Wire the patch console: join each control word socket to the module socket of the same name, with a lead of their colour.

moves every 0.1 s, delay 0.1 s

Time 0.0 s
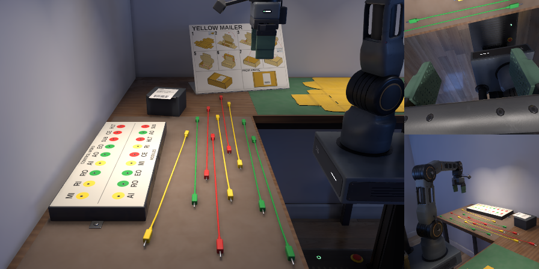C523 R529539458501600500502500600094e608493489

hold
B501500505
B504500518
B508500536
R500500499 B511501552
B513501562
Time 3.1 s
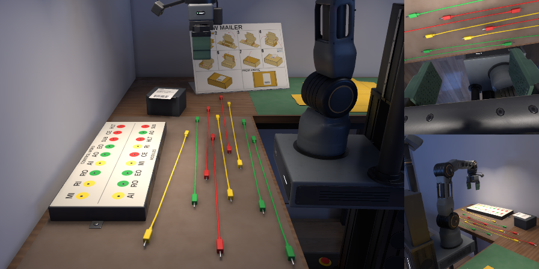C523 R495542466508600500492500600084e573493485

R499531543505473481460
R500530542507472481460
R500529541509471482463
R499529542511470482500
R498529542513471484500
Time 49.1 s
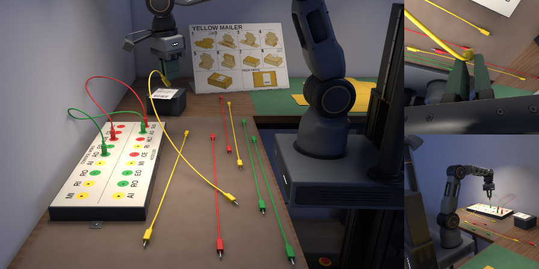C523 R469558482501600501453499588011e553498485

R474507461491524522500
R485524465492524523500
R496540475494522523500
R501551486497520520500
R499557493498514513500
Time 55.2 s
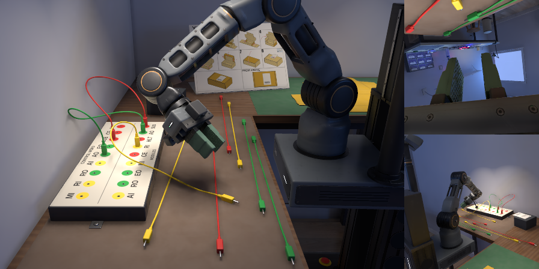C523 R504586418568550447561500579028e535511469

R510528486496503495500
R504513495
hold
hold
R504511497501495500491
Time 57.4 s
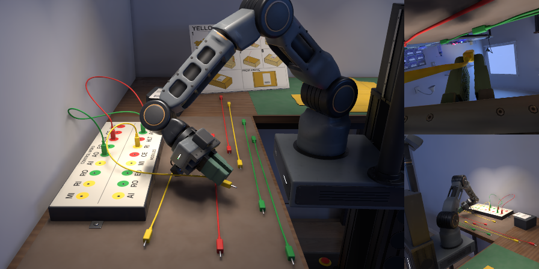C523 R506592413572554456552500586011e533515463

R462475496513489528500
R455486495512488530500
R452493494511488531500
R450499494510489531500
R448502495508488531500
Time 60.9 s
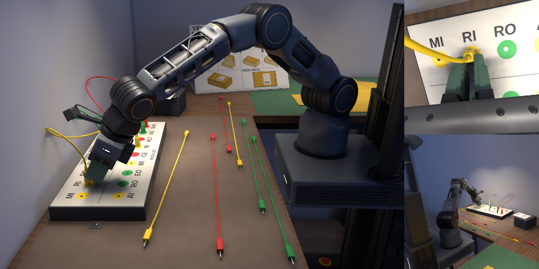C523 R436598417452588499500501600011e529522456

R500515500
R500507501
R500501501
R500499501
hold
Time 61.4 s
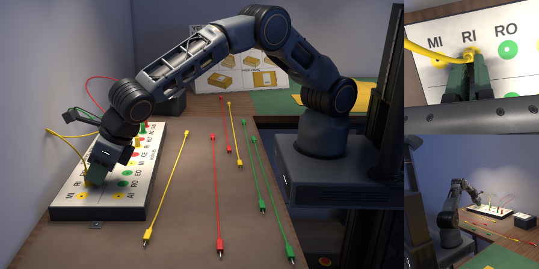C523 R436598417454589500500500600011e529523456

hold
hold
R500499501
hold
hold
R500501500
R500504500500500500510
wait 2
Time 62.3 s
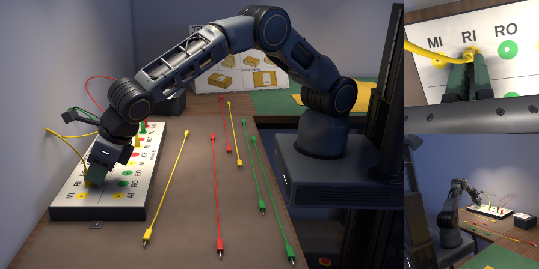C523 R436598417454589500499500600011e529523456

hold
hold
R500502500
R501498501500500500507
R507483501
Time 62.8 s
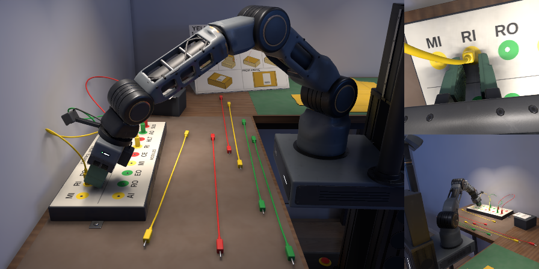C523 R436599417455589500499500600025e529523456

R514463500
R518449500500502498500
R519446501500505495500
R522454501499513488500
R527465499498520481500
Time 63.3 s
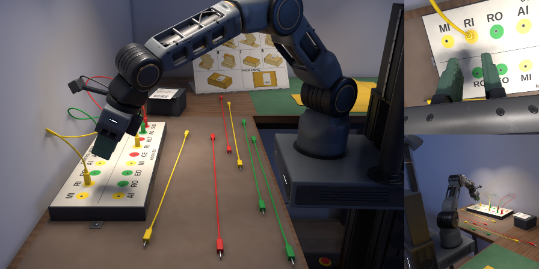C523 R444579417458591501503500600028e536514459

R533482496496523477500
R539497495494524477500
R542504495491524478500
R541507494489524478500
R540510492488524479500
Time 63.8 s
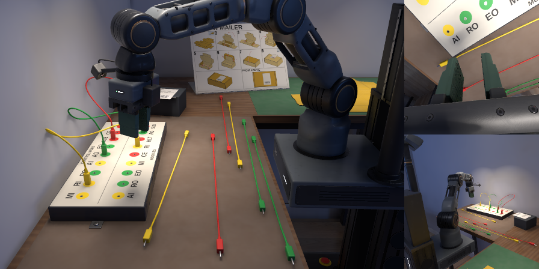C523 R465571415500600499548501588028e538513460

R539511490486524480500
R538511487484524482500
R535511485483523484500
R532512481481523485500
R530512477480524487500
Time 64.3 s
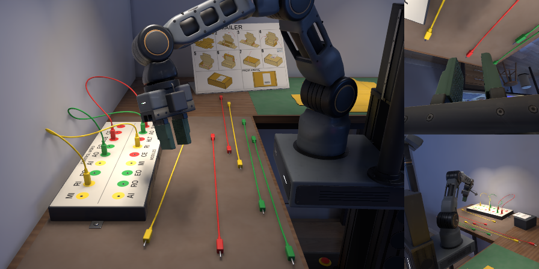C523 R484576409524592468579501562028e543507465

R526512473479524489500
R523511470478524490500
R517511469478523493500
R513511470478522495500
R512514470481519497500
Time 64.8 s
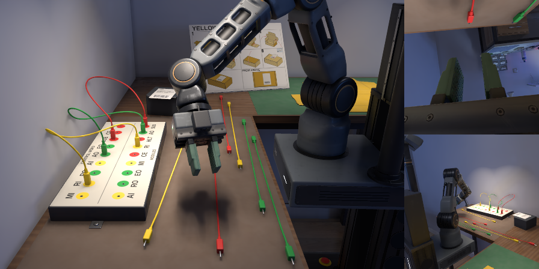C523 R498582392513562423598500517028e551502467

R511518472485516499500
R509524476490511500500
R507527483496505500500
R504518491499502500500
hold
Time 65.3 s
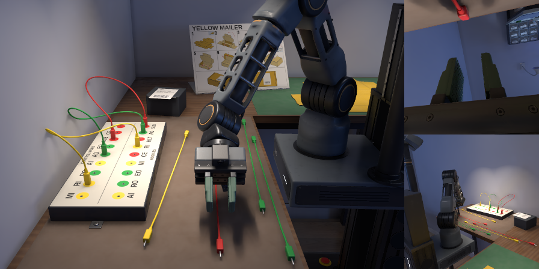C523 R503594379497546411600500497028e548506459

hold
hold
R499508495500499500500
R498516490
R497520490499499500500
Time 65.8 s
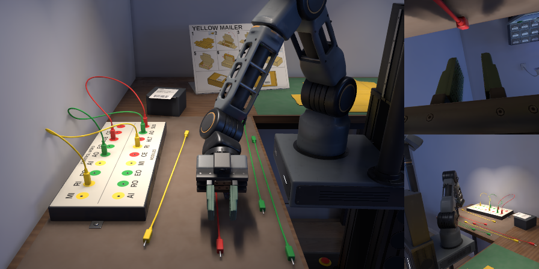C523 R502596378497546411600500497028e546509456

R498519494499498500500
R499517497
R500514498
R500508499
R500502500
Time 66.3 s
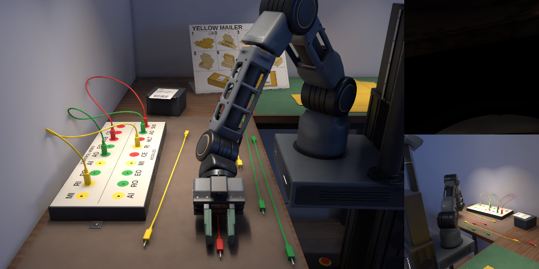C523 R502605375499545411600500499028e541514452

hold
R500502500501500499472
hold
hold
hold
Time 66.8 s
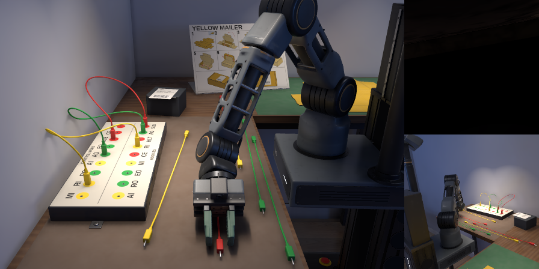C523 R502605375499545411600500499026e541514452

hold
hold
hold
hold
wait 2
R501483505
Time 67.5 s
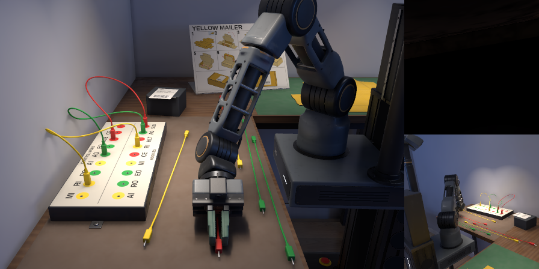C523 R501605375498545411600500498011e541514452

R499465511
R489454522
R478454531501499500500
R471458537505494500500
R467465540511489501500
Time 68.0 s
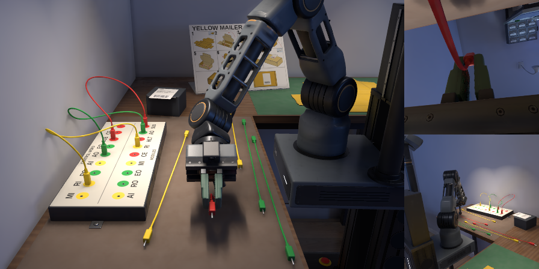C523 R495585386501547412600500501011e548504466

R464472543517483503500
R463477545521479504500
R461481548523477506500
R459482550524476508500
R457483551523476511500
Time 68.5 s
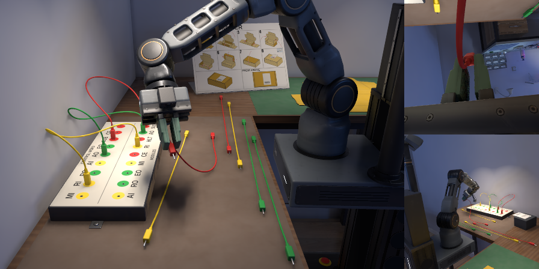C523 R477572408522572434595501532011e541506470

R456484551522476513500
R456485551521476514500
R457485552519475516500
R457485554517475518500
R459487554515476519500
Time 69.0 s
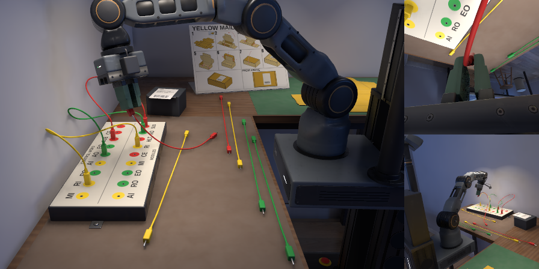C523 R452562440518597483566501575011e523522471

R461489556514475521500
R465490559512475522500
R477495558509476522500
R487501558507477522500
R499511555505478520500
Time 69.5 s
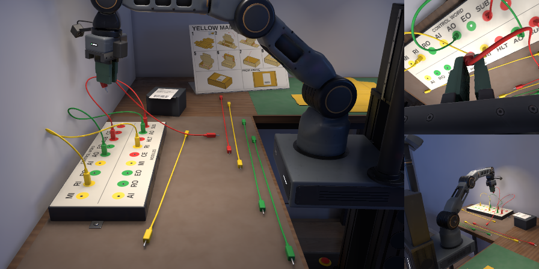C523 R435557469485599504531501595011e527516478

R509521551504480518500
R513536541502485514500
R512549532501491509500
R504558516
R497560501
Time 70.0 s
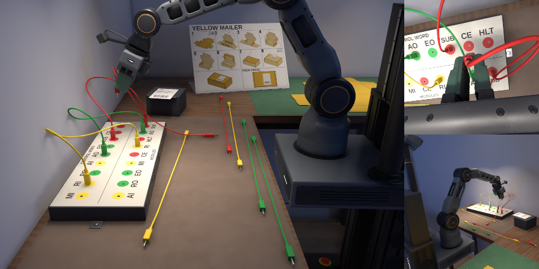C523 R439576495455589500500500600011e541504490

R492548489500500500500
R490528482
R493511485
R497503494
R499500499
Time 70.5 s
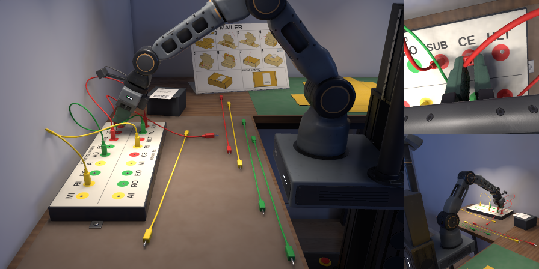C523 R435593489455589500500499600011e534509488

hold
hold
R501500500
R503501501
R503503501
R502504500
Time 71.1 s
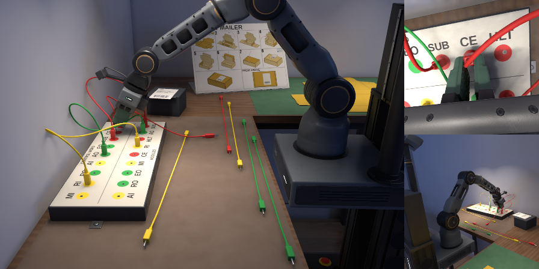C523 R436594489455589500500500600011e534509488

R501507500
R500510500
R500514500
R499517500
R499516500
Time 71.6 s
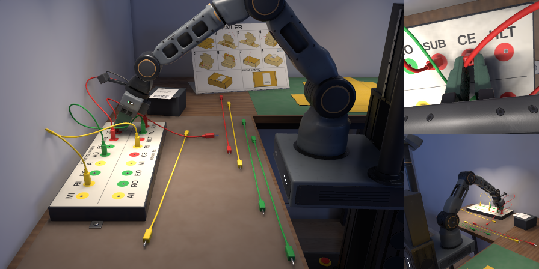C523 R436597489453589500500500600011e533510488

hold
R499507500
R499501500
R500499500
hold
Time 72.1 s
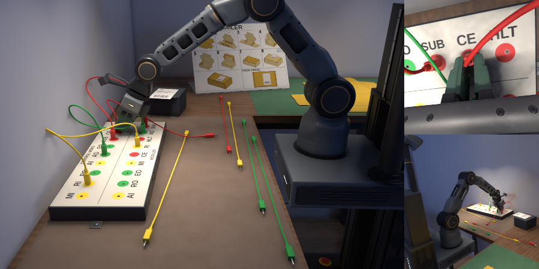C523 R436598489455589500500500600011e533510488

hold
hold
hold
R500498500
hold
hold
R500498500500500500510
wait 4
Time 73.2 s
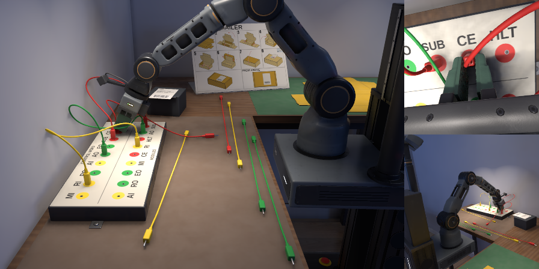C523 R436597489455589500500499600019e532510488

hold
R502496501500500500507
R509483501
R515467500
R518454500500500498500
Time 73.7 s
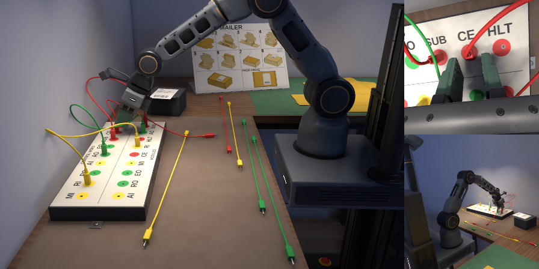C523 R440590489455589500500500600028e538506488

R521451501500500493500
R530457504500500482500
R539466506500500473500
R545476508500501469500
R549485509501501467500
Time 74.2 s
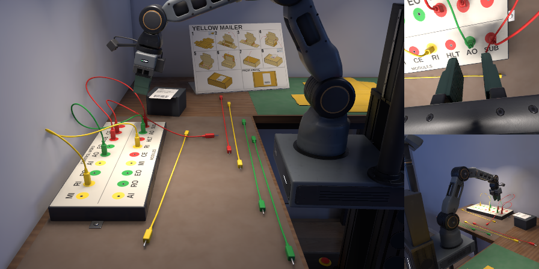C523 R458568491489599500500500600028e547501488

R552492510501500466500
R553499510500500466500
R552507510500501466500
R549515509500501466500
R541525508500500466500
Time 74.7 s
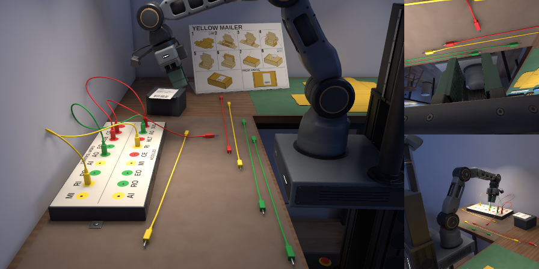C523 R483568496543590500501500600028e545502490

R532534506500500467500
R522542504501500469500
R513543502501500476500
R507539501500500486500
R503529501
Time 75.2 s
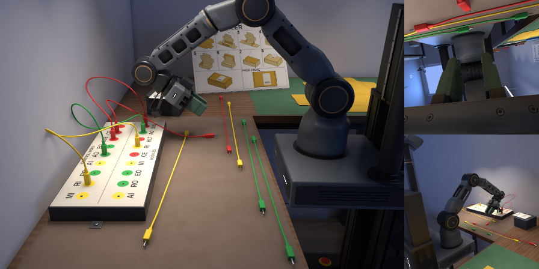C523 R497590498584555500501500600028e526516492

R501515500
R500504500500500500500
hold
hold
R505506500500496498500
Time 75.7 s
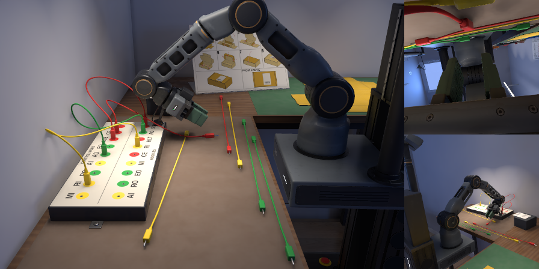C523 R497594498584554500501500600028e525518492

R510514500500491495500
R509518500501488493500
R506519501501488493500
R504517501500493496500
R502513501500498499500
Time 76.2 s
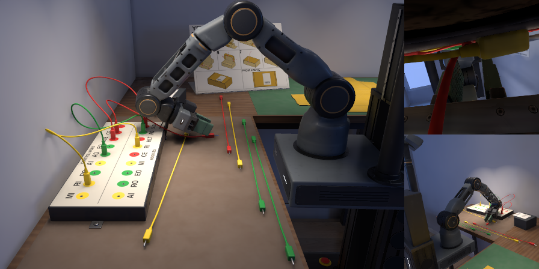C523 R501602498588545515483500599028e521522489

R501507500
hold
hold
R500500500500500500472
hold
hold
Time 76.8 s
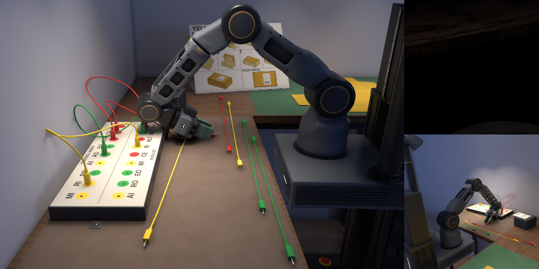C523 R501605498588545515483500599028e520524488

hold
hold
hold
hold
hold
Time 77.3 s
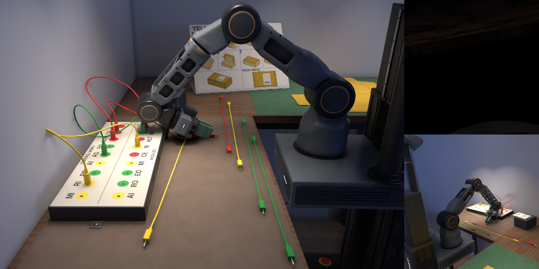C523 R501605498588545515483500599011e520524488

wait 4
R499501500
hold
hold
hold
R500483500500500501500
R499464498500500502500
R499450494499501509500
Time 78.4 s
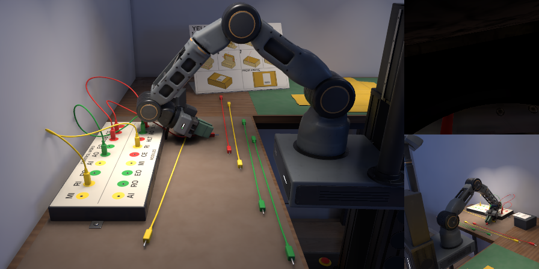C523 R501602498588546515483500599011e521522488

R498445490497502516500
R497444481496502523500
R494448472496503527500
R487456462496504529500
R479463455495503530500
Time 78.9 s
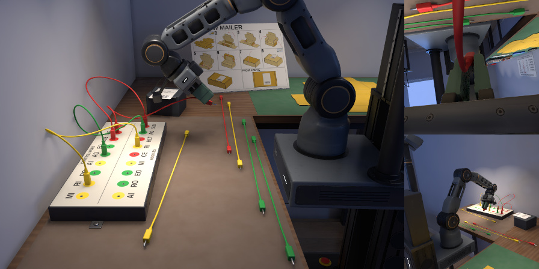C523 R499573490567573510486499599011e544502486

R469468455496503529500
R460471456496504530500
R452476459496503530500
R448483461497503531500
R451505466498503530500
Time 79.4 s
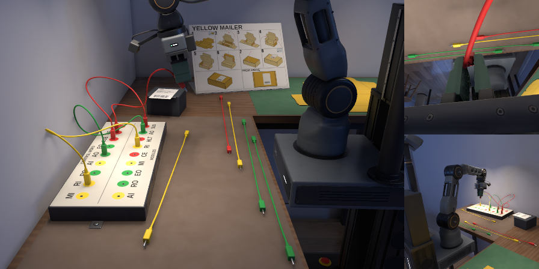C523 R478554464511599501493500600011e555497481

R457527471498503530500
R471545483499503529500
R483556493499503526500
R490561498499502518500
R490561500499500509500
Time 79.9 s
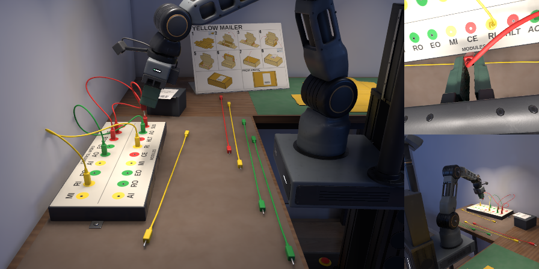C523 R462571453464593500499500600011e556497478

R487547500500500503500
R485530501
R490515501
hold
hold
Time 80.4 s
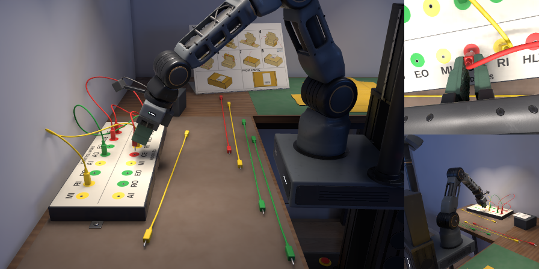C523 R455592453456590500500500600011e546502475

hold
hold
R503503500
R504506499
R501505499
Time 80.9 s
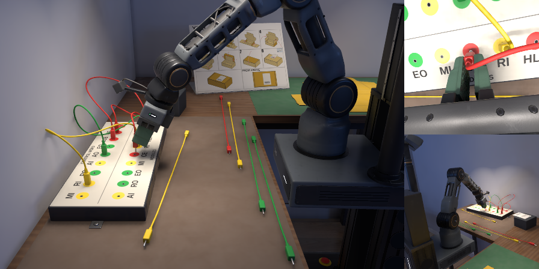C523 R456593453457590500500500600011e546502475

R496504500
R494503500
R494503500
hold
hold
